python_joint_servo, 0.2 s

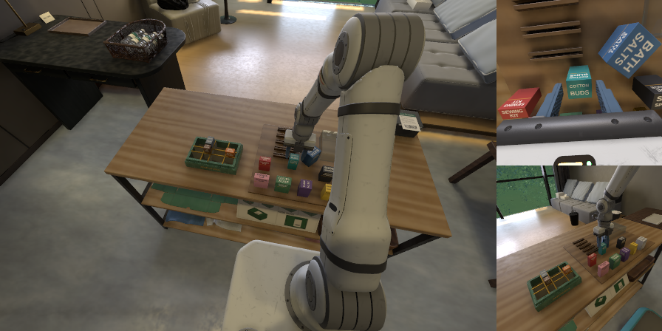R joints -9 38 112 0 30 10, 549 74 83, 0 0 -100, -3 -100 0, 51. Torso joints 549. Base. Camera -5 164 770, 56 11 -82, 19 -98 0
arm.servo_j([-0.151, 0.671, 1.952, -0.002, 0.519, 0.181])
arm.gripper.move(0.051)
torso.move(0.549)
base.move(0.000, 0.000, 0.000)

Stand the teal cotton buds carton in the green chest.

arm.servo_j([-0.151, 0.681, 1.953, -0.002, 0.508, 0.181])
